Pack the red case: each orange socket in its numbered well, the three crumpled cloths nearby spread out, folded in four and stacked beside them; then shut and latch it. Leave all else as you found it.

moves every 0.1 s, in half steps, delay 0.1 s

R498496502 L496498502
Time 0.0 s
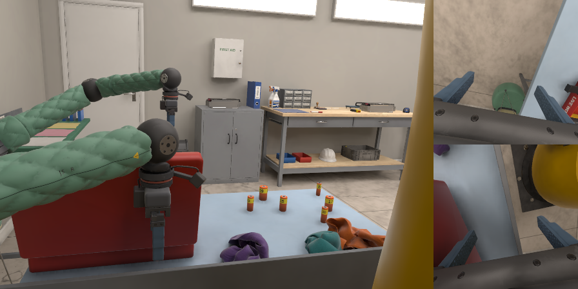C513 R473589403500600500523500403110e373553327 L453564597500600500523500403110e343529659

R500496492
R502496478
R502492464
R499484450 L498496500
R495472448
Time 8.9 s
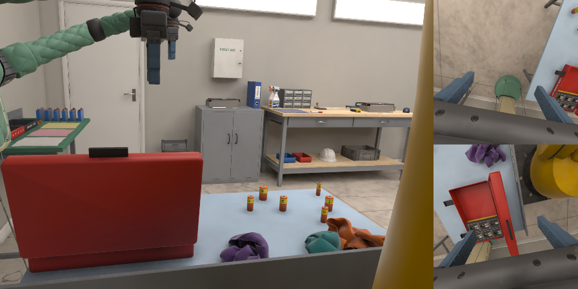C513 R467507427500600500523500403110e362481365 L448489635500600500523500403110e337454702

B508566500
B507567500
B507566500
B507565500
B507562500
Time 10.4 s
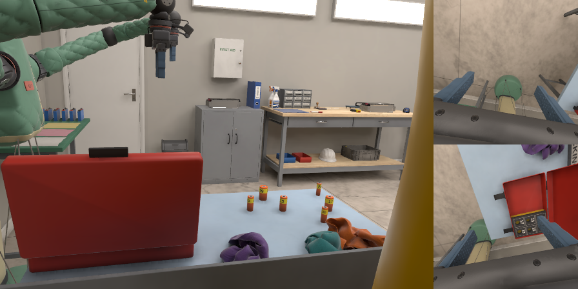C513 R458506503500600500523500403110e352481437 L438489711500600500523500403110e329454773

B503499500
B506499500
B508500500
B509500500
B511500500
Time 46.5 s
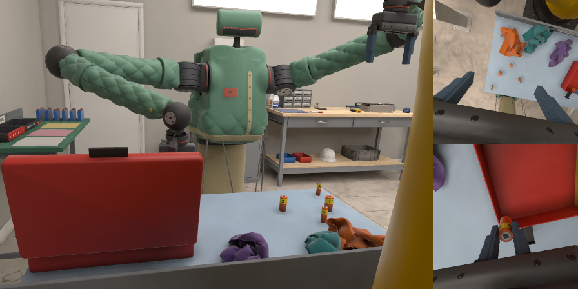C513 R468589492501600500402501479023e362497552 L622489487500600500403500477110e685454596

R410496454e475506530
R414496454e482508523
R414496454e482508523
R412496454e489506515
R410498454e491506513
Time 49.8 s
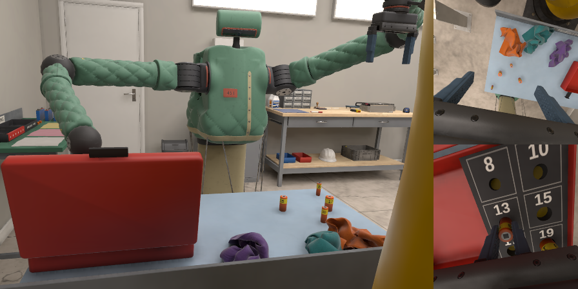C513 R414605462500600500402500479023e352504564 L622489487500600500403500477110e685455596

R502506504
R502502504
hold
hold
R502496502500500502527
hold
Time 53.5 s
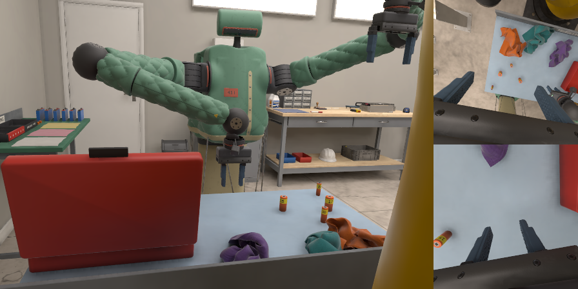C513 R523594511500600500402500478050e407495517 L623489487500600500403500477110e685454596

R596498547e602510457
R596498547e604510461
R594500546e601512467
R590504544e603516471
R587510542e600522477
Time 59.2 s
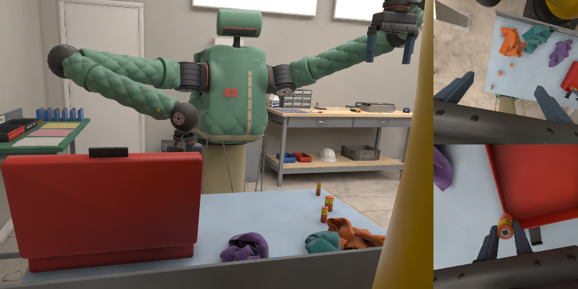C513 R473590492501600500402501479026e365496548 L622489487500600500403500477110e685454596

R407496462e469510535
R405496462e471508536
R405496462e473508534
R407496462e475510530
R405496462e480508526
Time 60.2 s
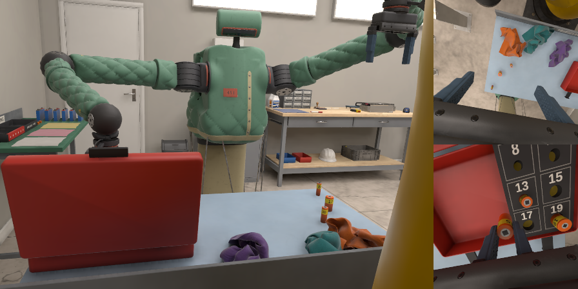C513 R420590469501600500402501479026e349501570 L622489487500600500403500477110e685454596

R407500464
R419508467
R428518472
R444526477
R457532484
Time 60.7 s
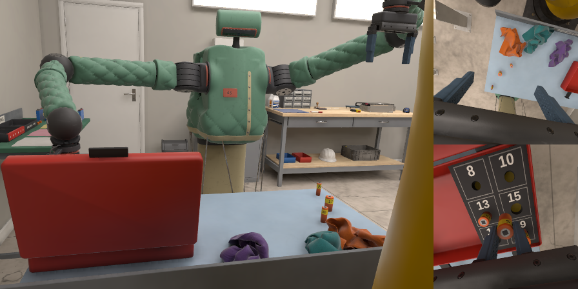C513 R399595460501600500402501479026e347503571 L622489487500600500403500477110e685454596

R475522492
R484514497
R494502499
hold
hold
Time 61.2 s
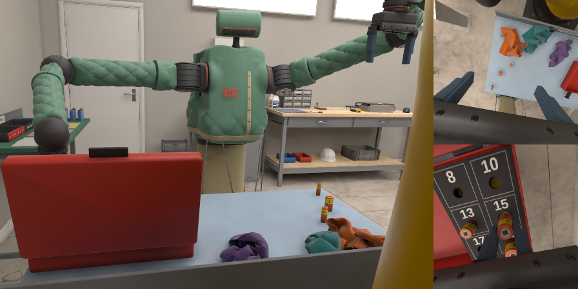C513 R394599458500600500402500479026e348505571 L622489487500600500403500477110e685454596

R502496502
hold
hold
R504494504
R506494505
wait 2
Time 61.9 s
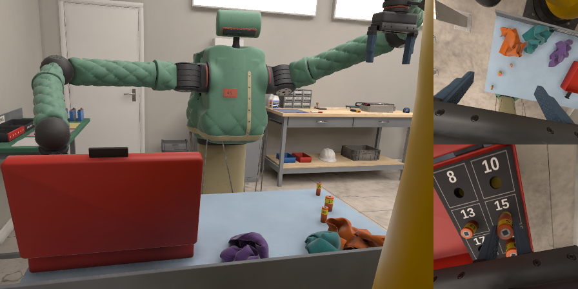C513 R395599458500600500402500479026e348505571 L622489487500600500403500477110e685454596

hold
R502498504
R502502504e512496481
R502506504e512496481
R502510504e512500481
R502514504e514500477
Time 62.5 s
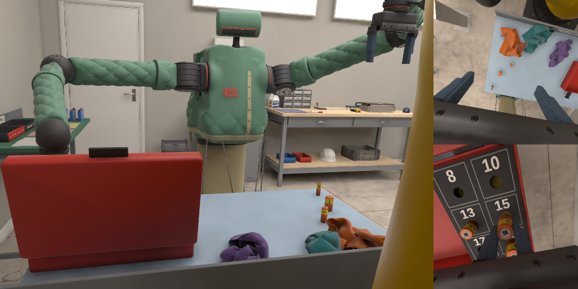C513 R395601459500600500402500479026e348504570 L622489487500600500403500477110e685454596

R502516504e514504475
R502514502
R500514504
R500508502
R502502502
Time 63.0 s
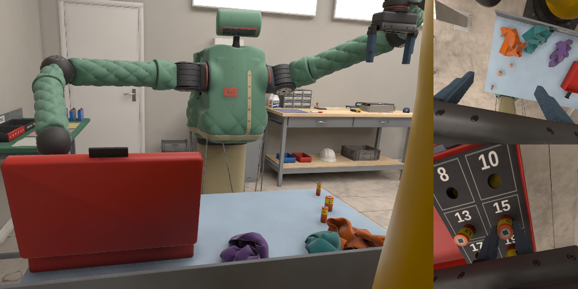C513 R395606459500600500402500479026e349505569 L622489487500600500403500477110e685454596

hold
hold
hold
R500496502500500500524
hold
hold
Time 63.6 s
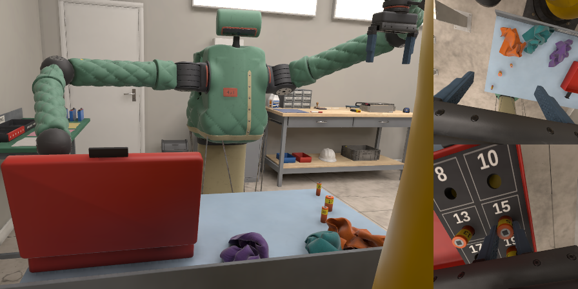C513 R395606459500600500402500479034e349505569 L622489487500600500403500477110e685454596

R502496504
hold
hold
R502496502
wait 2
R502486502
R502474504
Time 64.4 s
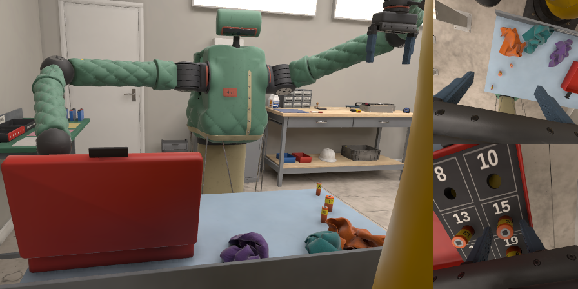C513 R395606459500600500402500479050e349505569 L622489487500600500403500477110e685454596

R506460505
R513448507500498500500
R533450515
R552460521500496502500e512484483
R574476527
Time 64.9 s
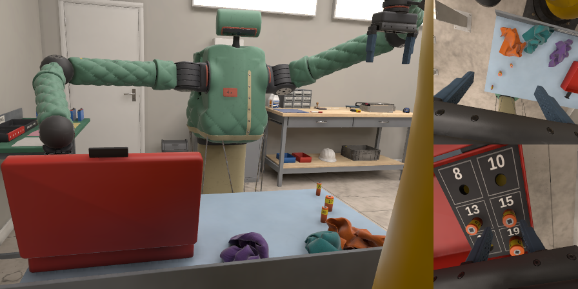C513 R400596461500600500402500478050e347503571 L622489487500600500403500477110e685454596

R591486534500496500500
R597496539500494500500
R599498537
R599498537500496500500e528490456
R597496539502494498500e532488453
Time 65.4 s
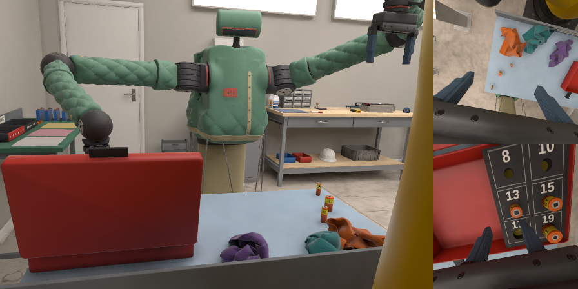C513 R425594469499600499403499474050e351502566 L622489487500600500403500477110e685454596

R601496539502494498500e537486447
R601498539500496500500
R599496537500496500500
R599498539500494500500e545494444
R599496537e551490440
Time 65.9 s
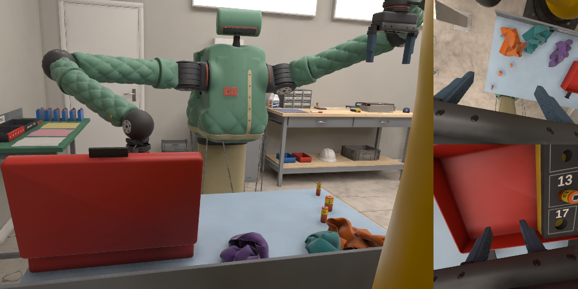C513 R452594479499600500405499469050e359499554 L622489487500600500403500477110e685454596

R599496537500496498500e556492439
R599494537500494498500e560494437
R601496539500494500500e560496437
R599498539500496500500e566500436
R601498539500496500500e570496436
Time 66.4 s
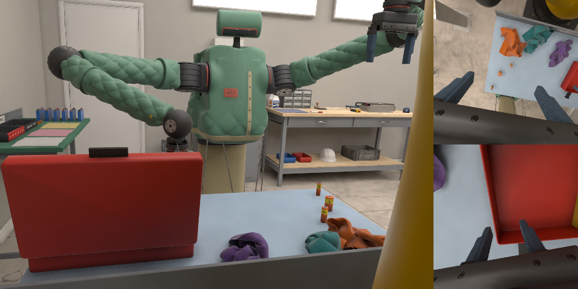C513 R478594489499600500406499465050e373497540 L622489487500600500403500477110e685454596

R601496537500494498500e580494435
R599498537e580498439
R599496537500496500500e584500439
R601498541500494500500e590504440
R597496539500494500500e587504445
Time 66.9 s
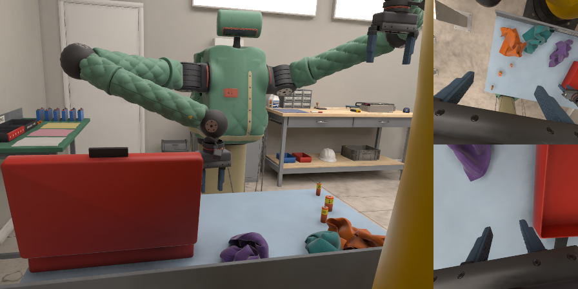C513 R506594498499600500408499461050e393495525 L623489487500600500403500477110e685454596

R597498537500496498500e593506448
R601496537500496498500e601506449
R599498537500494500500e601508453
R597500539500494500500e598510458
R599498539500496498500e600510463
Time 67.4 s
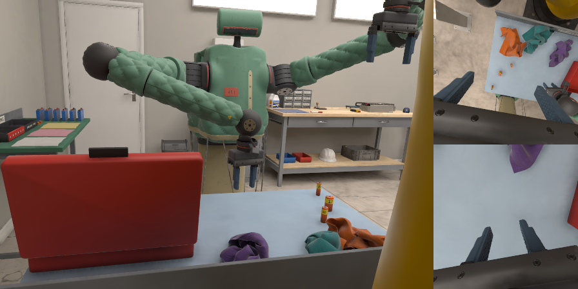C513 R536595509499600500410499456050e418495513 L623490487500600500403500477110e685454596

R597496537500496498500e603510467
R595496536500494500500e603512471
R593498538e603516475
R595498538500496498500e602516481
R597498537500494498500e606516483
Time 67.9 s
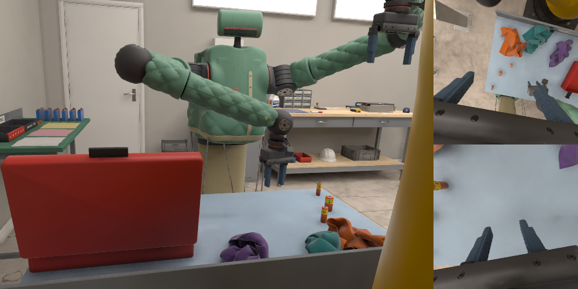C513 R560594518499600500412499453050e445495505 L623489487500600500403500477110e685454596

R595500536500494500500e603520489
R597494537498496498500e607514493
R595500538498496500500e605522497
R595494534500494498500e600518501
R593504538e600524505
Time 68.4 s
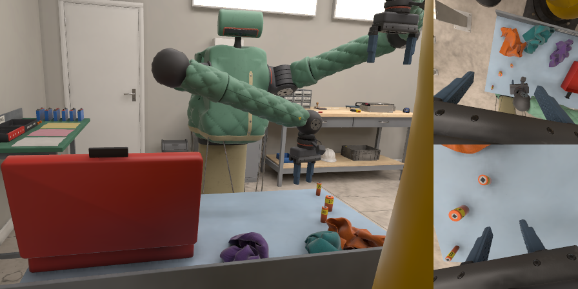C513 R587595527499600500414499449050e473498504 L623489487500600500403500477110e685453596

R585510534500496498500
R576522529498496500500
R558536523
R545542518
R529536513
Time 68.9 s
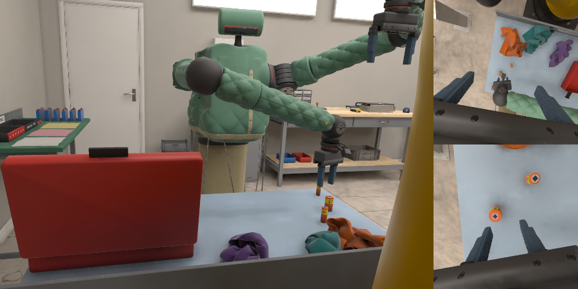C513 R609603535499600500416499446050e494505507 L623490487500600500403500477110e685453596

R513522509e526522504
R506508505
R500498502
hold
hold
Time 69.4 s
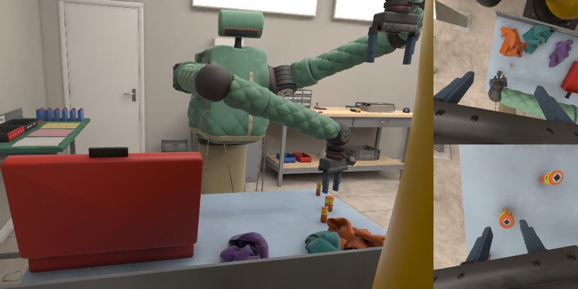C513 R612606536500600500416499446050e497507507 L623489487500600500403500477110e685454596

hold
hold
R496498502
R494498499
hold
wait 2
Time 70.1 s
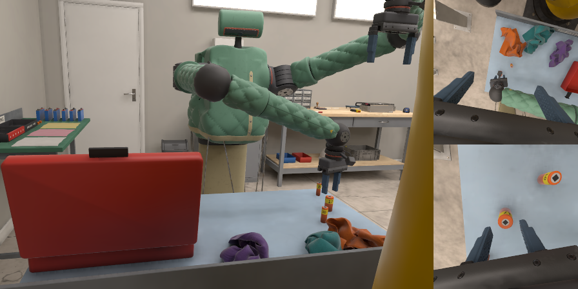C513 R611606536500600500416500446050e496507507 L623489487500600500403500477110e685454596

R498502502
R498508502
R500518500
R500526498
R498530498500500498500
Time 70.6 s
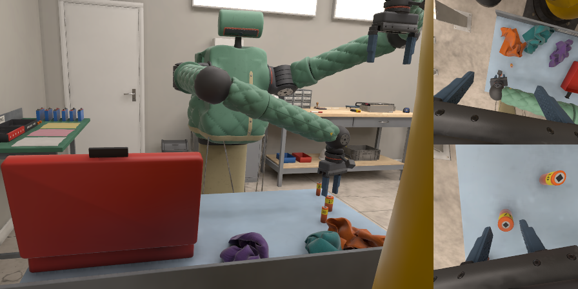C513 R612611535500600500416500446050e497510507 L623489487500600500403500477110e685454596

R498528498
R498520500
R500510500500502500500
R500502500
R498500502
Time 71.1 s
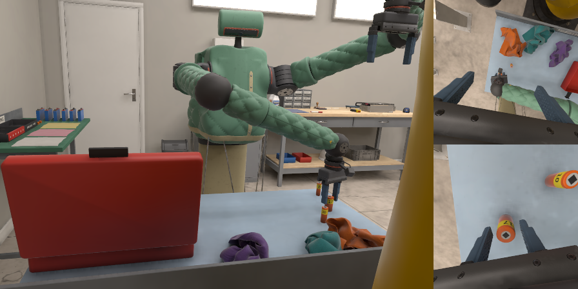C513 R612616535500600500415500447050e497514508 L623489487500600500403500477110e685454596

hold
hold
R498496502500500500460
R498496502500500500460
R498496502500500500460
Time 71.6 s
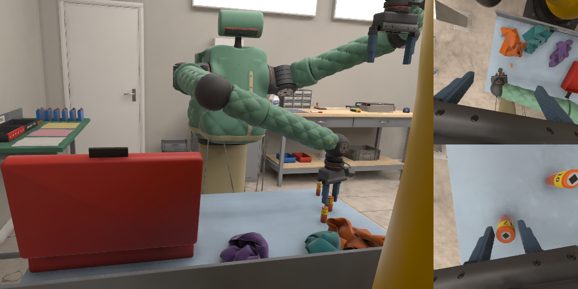C513 R612616535500600500415500447029e497514508 L623489487500600500403500477110e685454596

R498496502500500500490
R498496502500500498490
R498496502500500498490e508504503
Re510504503
hold
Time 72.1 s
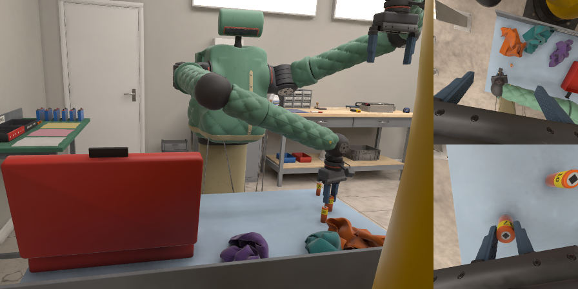C513 R612616535501600500415501447029e497513508 L623489487500600500403500477110e685453596

hold
hold
hold
hold
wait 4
R496482502
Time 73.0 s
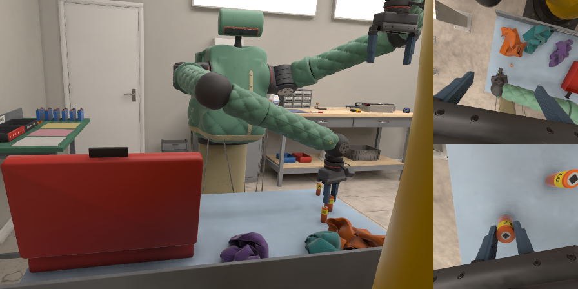C513 R612616535500600500415501447029e497513508 L623489487500600500403500477110e685453596

R496466502
R494446499498500500500
R490426499
R480420498500500502500e482460496
R466422493e472456496
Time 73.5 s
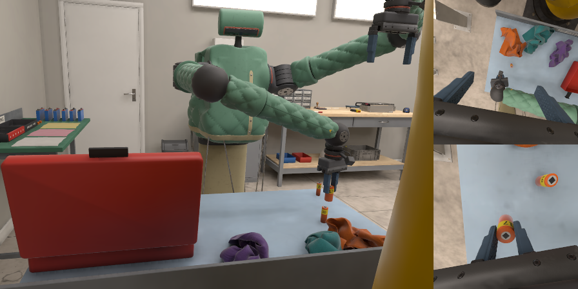C513 R609601534500600499415500447029e493504507 L623489487500600500403500477110e685453596

R443440487500504500500
R421458481500506500500
R406472476500508500500e416486491
R398478475500510500500e404488492
R394480475500508500500e404492498
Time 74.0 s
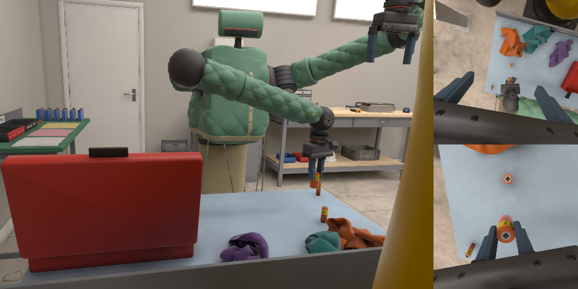C513 R588591529501600499412500452029e471496504 L623489487500600500403500477110e685453596

R396486475500508502500e403492502
R394488473500508502500e399496505
R396488473500506500500e399496509
R394494473500504500500e396504513
R394498475502504502500e398504517
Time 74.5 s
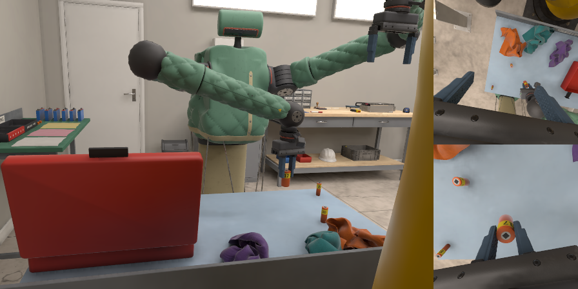C513 R560589521501600499410500457029e441492507 L623489487500600500403500477110e685454596

R394498475502506502500e402504521
R394496473500506500500e399506527
R394496473e403506532
R394498475500504500500e405506536
R394496473500506502500e404506540
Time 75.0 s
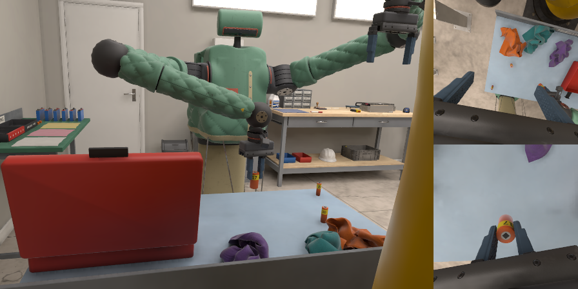C513 R529588512501600500407500462029e412492515 L623489487500600500403500477110e685454596

R394496475500506502500e406508544
R394498475e407510548
R398496473500504500500e417508549
R396498473500506500500e417510553
R396496475e423510555
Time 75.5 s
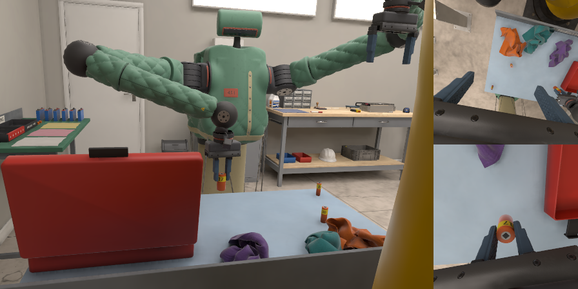C513 R503589505500600500406500466029e385493530 L623489487500600500403500477110e685454596

R394496475500504502500e429510556
R396496475500506502500e431512558
R396496473500506500500e437512559
R396498473500504500500e441514559
R396496473498504502500e449514556
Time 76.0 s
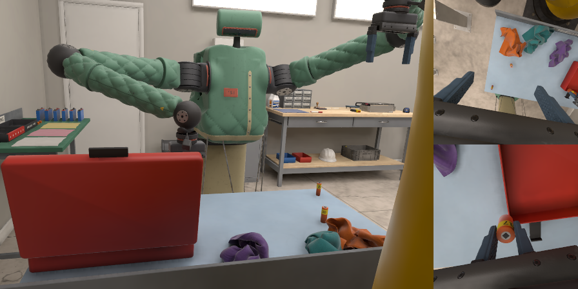C513 R471589497501600500405501470029e364496549 L622489487500600500403500477110e685454596

R398496475498506502500e451514556
R398496475e461514551
R396496473500504500500e463514551
R398496475500506500500e468514547
R400494473500506502500
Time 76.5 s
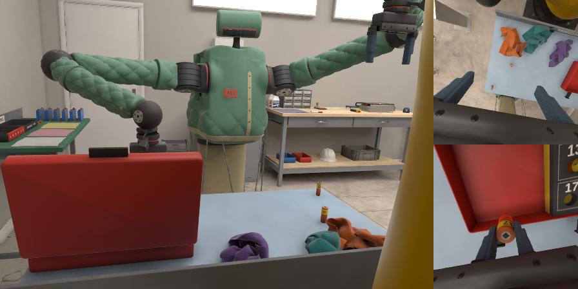C513 R445589490501600500403501474029e349500568 L622489487500600500403500477110e685454596

R398496475500504502500
R398498475500504502500
R408504478500504500500
R416514479
R431524482498502502500e497504506
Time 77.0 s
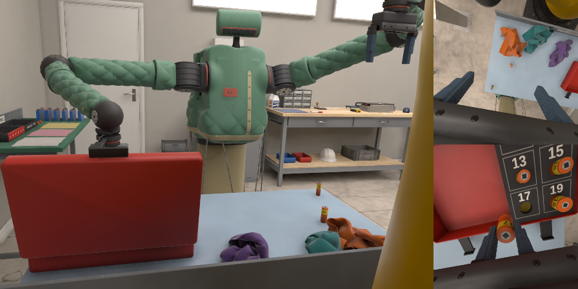C513 R418591483501600500403501478029e342505581 L622489487500600500403500477110e685454596

R449530487e503502494
R466526493e505502490
R480518498e507498487
R492504499500500500500e505498486
Re510498481
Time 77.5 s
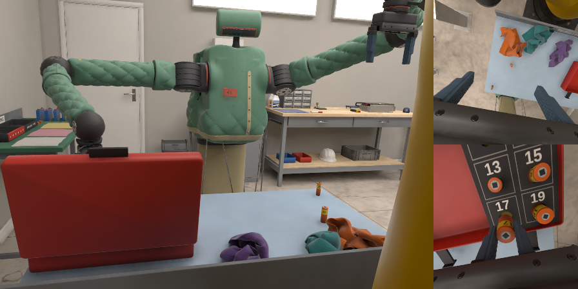C513 R410597480500600499402500478029e342506582 L622489487500600500403500477110e685454596

hold
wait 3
R504496504
hold
hold
hold
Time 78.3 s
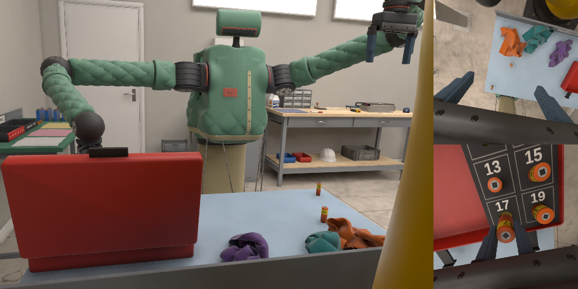C513 R410597480500600500402500478029e342505582 L622489487500600500403500477110e685454596

R502498502
R502502504
R502506504
R502510504
R502514504500502500500
R502516504
